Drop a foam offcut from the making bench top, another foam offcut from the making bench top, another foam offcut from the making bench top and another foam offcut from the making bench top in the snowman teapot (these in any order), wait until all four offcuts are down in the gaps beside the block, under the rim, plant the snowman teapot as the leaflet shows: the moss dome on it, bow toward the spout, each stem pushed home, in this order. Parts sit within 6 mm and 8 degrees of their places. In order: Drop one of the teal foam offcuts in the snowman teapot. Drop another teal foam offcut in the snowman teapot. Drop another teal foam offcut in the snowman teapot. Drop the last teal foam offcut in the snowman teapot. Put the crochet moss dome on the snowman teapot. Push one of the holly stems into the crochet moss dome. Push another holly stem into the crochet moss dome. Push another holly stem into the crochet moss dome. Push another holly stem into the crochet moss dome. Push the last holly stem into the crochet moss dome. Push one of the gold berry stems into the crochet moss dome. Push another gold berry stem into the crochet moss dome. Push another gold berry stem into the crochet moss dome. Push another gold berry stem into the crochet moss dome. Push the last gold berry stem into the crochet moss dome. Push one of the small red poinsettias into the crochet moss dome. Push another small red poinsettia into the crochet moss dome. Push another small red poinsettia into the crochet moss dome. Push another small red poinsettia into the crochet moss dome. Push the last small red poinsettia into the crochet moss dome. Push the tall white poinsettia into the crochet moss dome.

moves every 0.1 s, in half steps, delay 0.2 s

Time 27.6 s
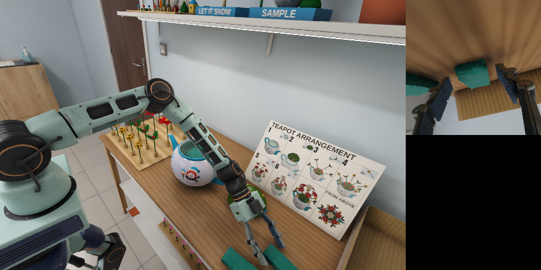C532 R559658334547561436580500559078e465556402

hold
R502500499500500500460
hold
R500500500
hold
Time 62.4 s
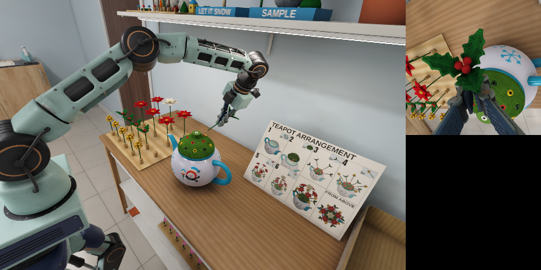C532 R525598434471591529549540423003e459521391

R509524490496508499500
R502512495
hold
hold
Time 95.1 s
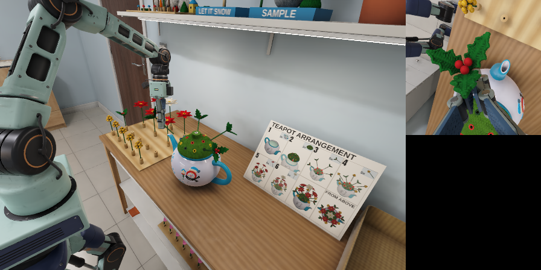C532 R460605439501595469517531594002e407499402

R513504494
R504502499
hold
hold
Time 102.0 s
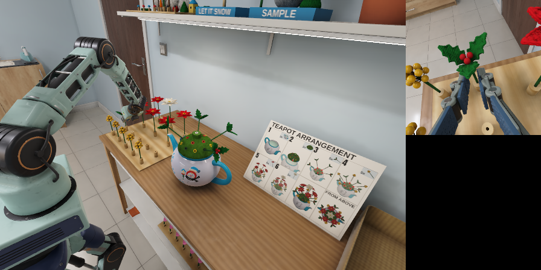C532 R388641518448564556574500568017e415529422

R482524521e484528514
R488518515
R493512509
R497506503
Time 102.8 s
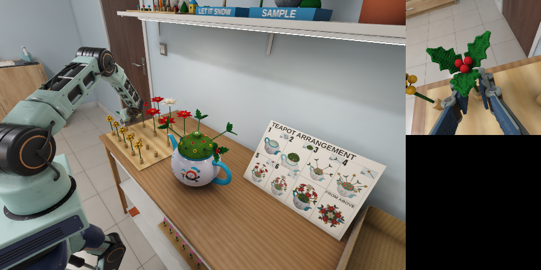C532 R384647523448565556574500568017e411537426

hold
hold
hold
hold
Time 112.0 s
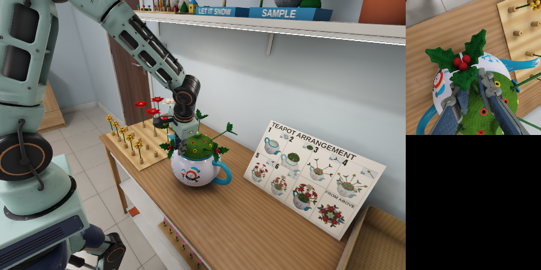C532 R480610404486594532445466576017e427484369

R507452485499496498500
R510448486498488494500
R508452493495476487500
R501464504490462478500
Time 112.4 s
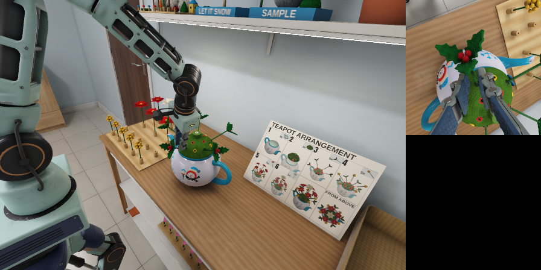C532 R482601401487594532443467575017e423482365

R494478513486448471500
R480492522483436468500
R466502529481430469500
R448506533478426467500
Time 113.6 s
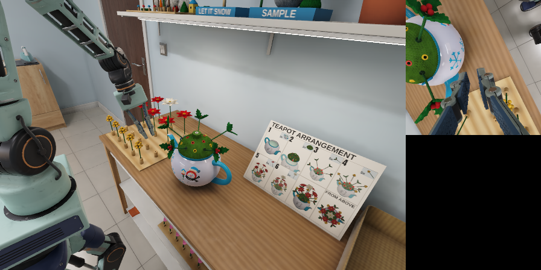C532 R446602419531595497419525447017e402477358

R393554545473444476500
R408566545471446472500
R425576547472448469500
R451588549471450466500
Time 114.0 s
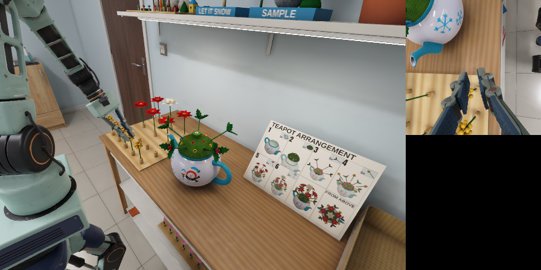C532 R422612429551586495455522413017e394482375

R480590547473456465500
R506588540478464467500
R524572532484474472500
R528550520489484481500
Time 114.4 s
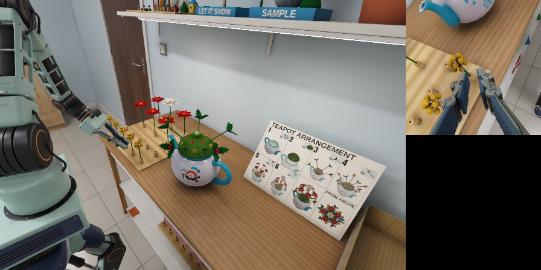C532 R413631439573569499493507401017e377501401

R524528513494490489500
R513510506
hold
R502500499
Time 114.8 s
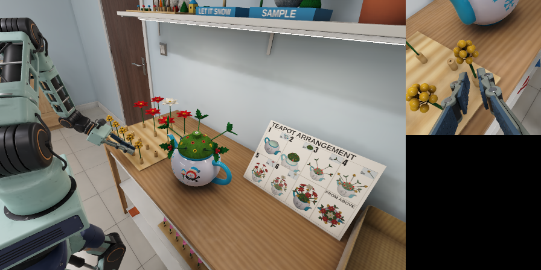C532 R418641443581558503504499400017e368517411

hold
hold
R506502500
R513506502
R524512502
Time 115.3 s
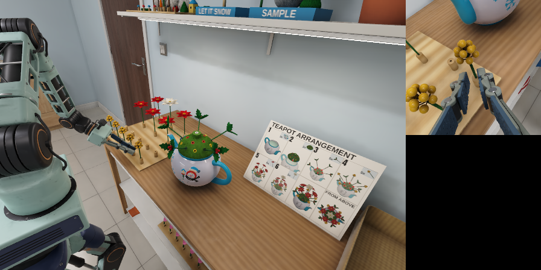C532 R418641443581559503504500400017e368518411

R532516502
R534518501
R535518503
R526512502
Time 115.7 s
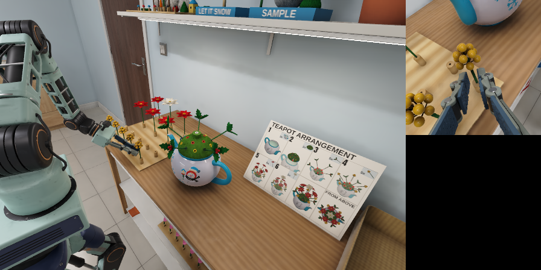C532 R423644444581559503504500400017e370519413

R517508500
hold
hold
R500500500
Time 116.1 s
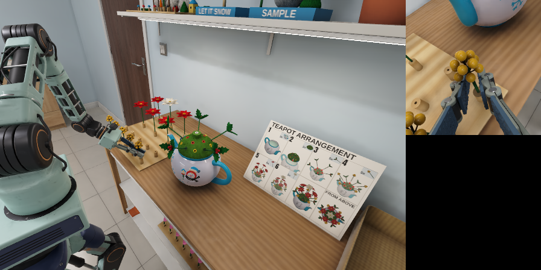C532 R429647444581559503504500400017e371522415

hold
R500500500500500500483
hold
hold
hold
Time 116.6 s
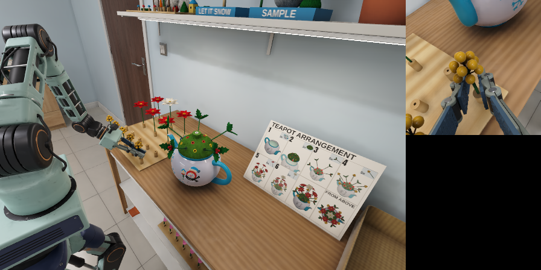C532 R429647444581559503504500400014e371522415

hold
hold
R500498500
R500484500
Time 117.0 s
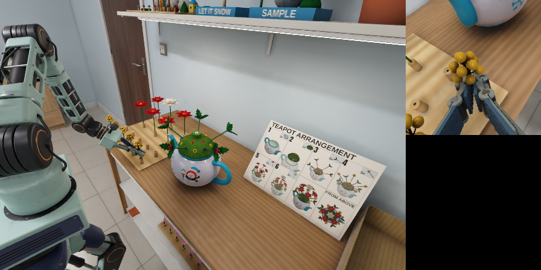C532 R429647444581559503504500400003e371522415

R500464500
R500436500
R501416502
R500424500
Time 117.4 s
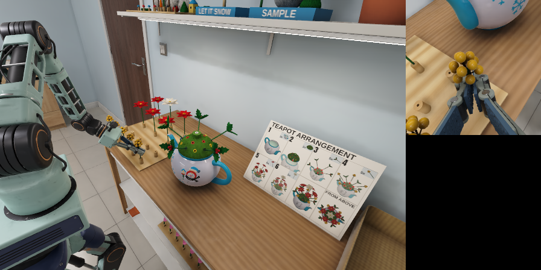C532 R429643444581559503505500400002e372518413

R500446500
R500472500
hold
hold
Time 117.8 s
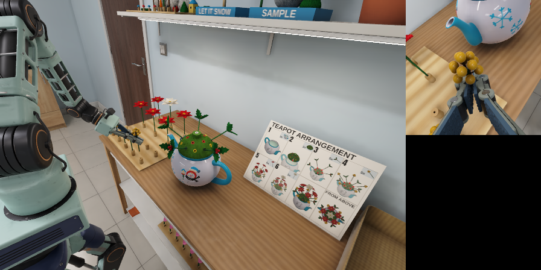C532 R429627444580559504504500400002e376506405

hold
R506484498501500504500
R511464496499498509500
R523438492498498518500
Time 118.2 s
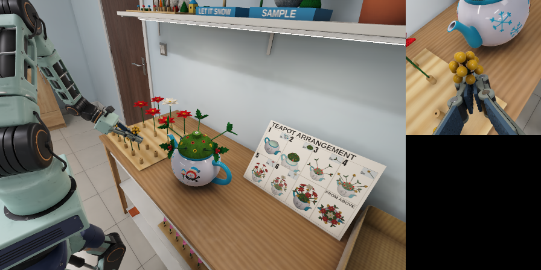C532 R429626444581559503504500400002e376505405

R535418490496500525500
R550398485496500531500
R565390480498500532500
R579394473500500532500
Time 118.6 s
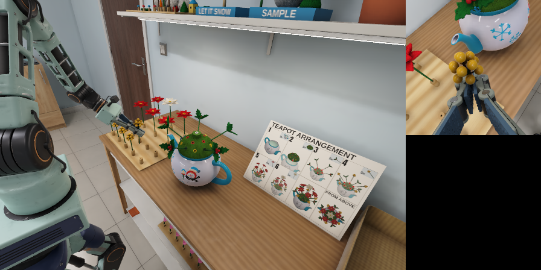C532 R434614442573568503505499400002e386492392

R591404470502502531500
R601418469503504528500
R612428468505504528500
R617444464507504525500
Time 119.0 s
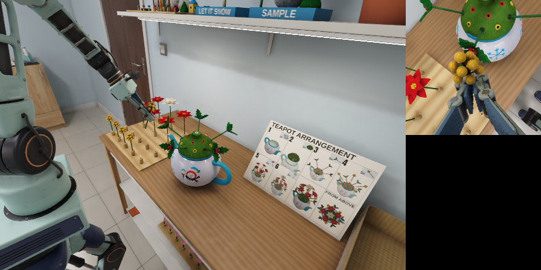C532 R450591437553585504505501400002e400479366

R624458461508504523500
R630476459510506522500
R628492460512506523500
R626512461514506523500
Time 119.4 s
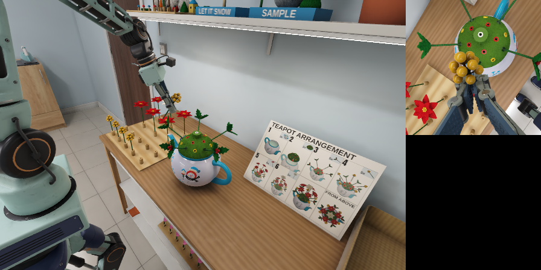C532 R476578428535593507500507400002e406477357

R622532460515506520500
R614552463519506517500
R601566467520504516500
R584574473520504514500
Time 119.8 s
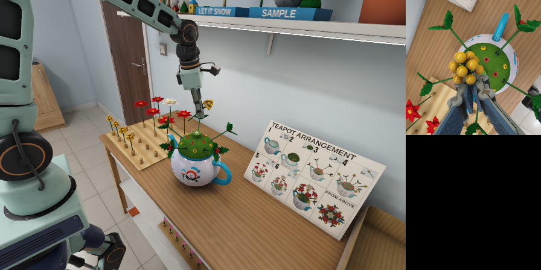C532 R503580419518597515492517402002e421481365

R565576480517502511500
R545570484513500508500
R528556490511500507500
R513536495508500504500
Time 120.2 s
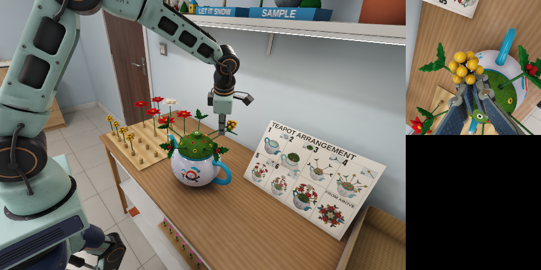C532 R522596412506596528487529405002e442491367

R508524497505500502500
R502512499
hold
hold
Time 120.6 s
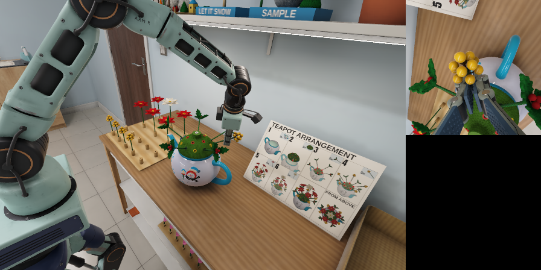C532 R527605411503594535485535407002e451496366

hold
hold
R500502500
R498504501
R494506502
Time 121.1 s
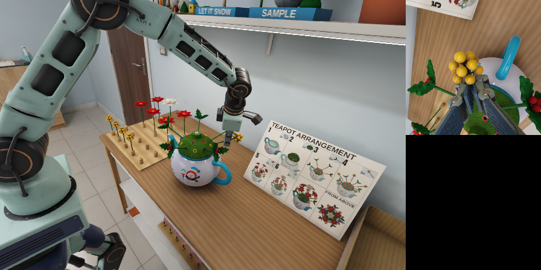C532 R527605411502594535485535407002e451497366

R491506503
R491504503
R494502502
R496502501
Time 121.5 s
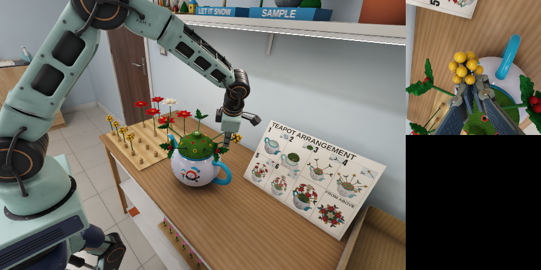C532 R526606411502594535485535407002e451496366

R496504501
R496504501
R494502502
R491506503
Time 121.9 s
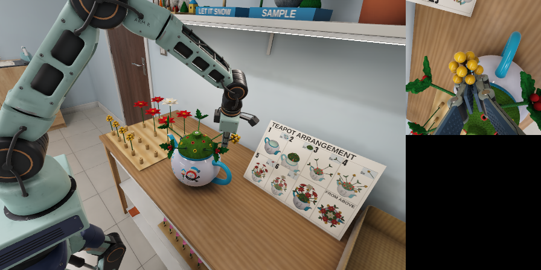C532 R525607411502594535485535407002e451496366

R486508507
R482512508
R479512507
R485510505
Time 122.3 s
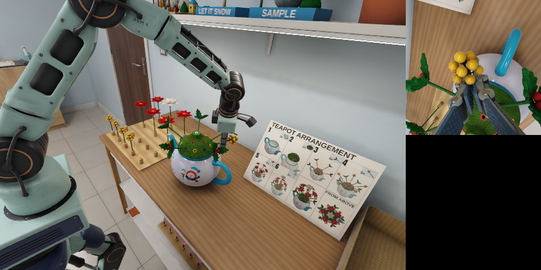C532 R523608412502594535485535407002e450496367

R491506503
R495504504
hold
R500500500
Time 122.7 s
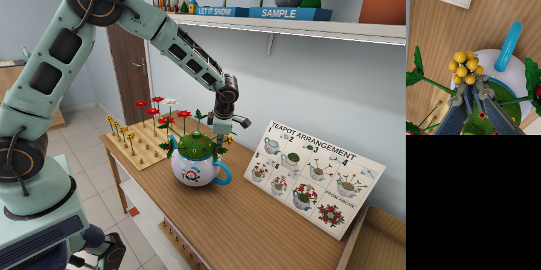C532 R519611413502594535485535407002e449495367

hold
R500500500500502500511
hold
R500500500500500500500
hold
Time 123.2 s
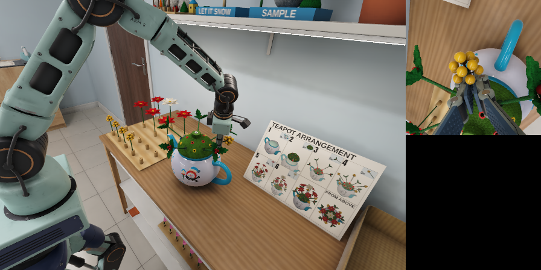C532 R519611414503594535485535407005e449495367

R499498498
R499492496
R499480492
R500464487
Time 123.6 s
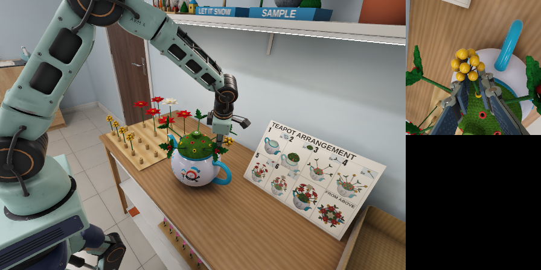C532 R519611414503594535485535407017e449495367

R496450482497500499500
R479442482493500498500
R459438487486498496500
R433442496475498494500
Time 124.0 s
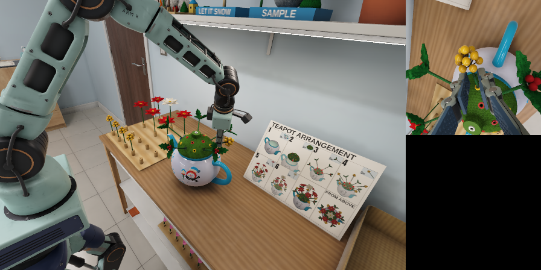C532 R519603411503594534485534407017e445492365

R408450504468498492500
R386464514464496489500
R377476517464496489500
R369488524468496488500
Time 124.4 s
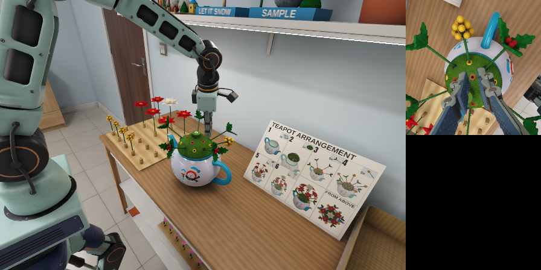C532 R505591410507598519487519403017e428483364

R370500528472496486500
R369508531476496487500
R369516532481498488500
R372522534485498486500
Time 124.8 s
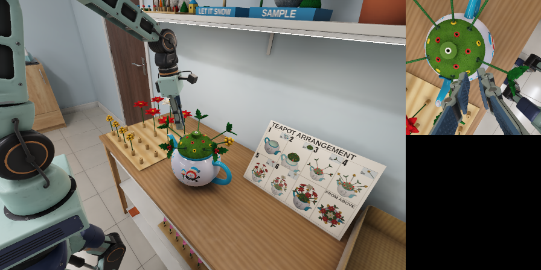C532 R477588415517598496491497400017e411478361

R375528537488496485500
R378534538491496486500
R378540540493496486500
R380548544494496483500
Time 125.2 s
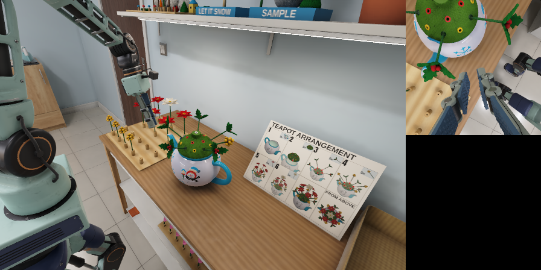C532 R450592423530594485493486401017e404478364

R383552547498494482500
R392558548501494478500
R397566551502494476500
R409574555506492475500
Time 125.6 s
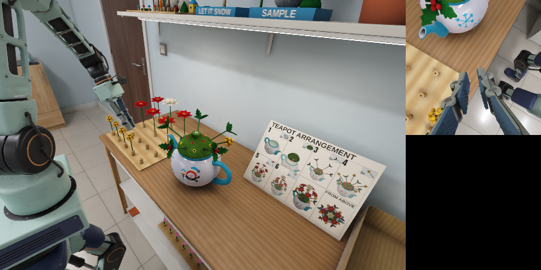C532 R424602433543589482494483402017e396483378

R422582557509492471500
R448588558512490466500
R471596563515488463500
R500588555515488465500
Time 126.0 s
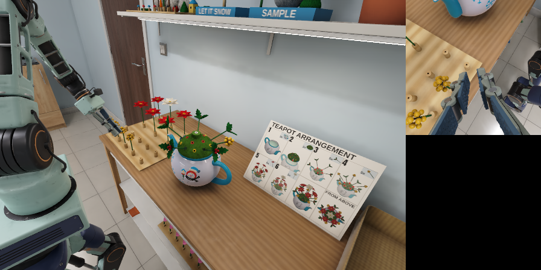C532 R404617445562578487496487401017e379498398

R518576547515490469500
R524552534511492477500
R524532521509494484500
R516514509
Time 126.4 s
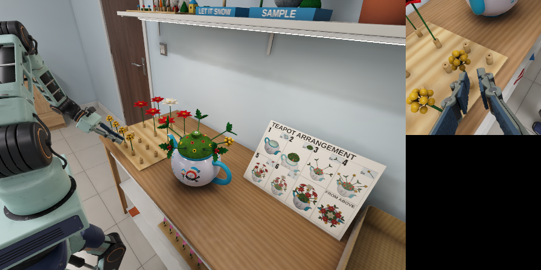C532 R402636457581559499502496400017e360522411

hold
hold
hold
R507504502
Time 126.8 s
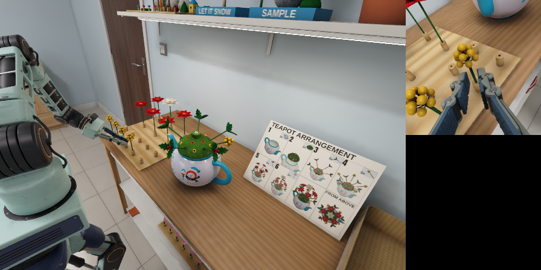C532 R405641460585553503504500400017e357529412

R513508502
R520512502
R528516503
R533518503
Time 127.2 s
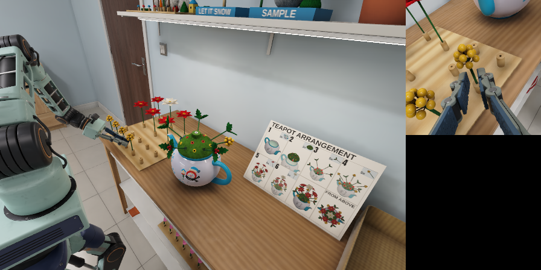C532 R406642460585553504504500400017e357529413

R531518504
R522514503
R513510502
R506504500
